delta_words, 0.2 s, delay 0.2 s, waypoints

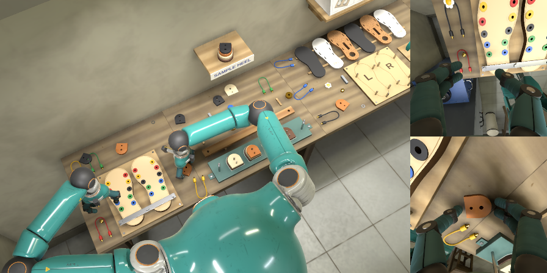R -159 1456 632, 0 100 1, 34 -1 94, 57, tips 0 -38 146, 12 36 147, -12 36 147. L -424 1332 447, 0 100 0, 95 0 30, 59, tips 0 39 146, 12 -37 147, -12 -38 147. Base. Camera 1475, -5 88 47, 100 6 0

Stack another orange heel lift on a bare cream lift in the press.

R down 2 away 1 cw 1 close 10t500504500i500496500m500496500 L close 1t500500500i500500500m500499500 B500500500
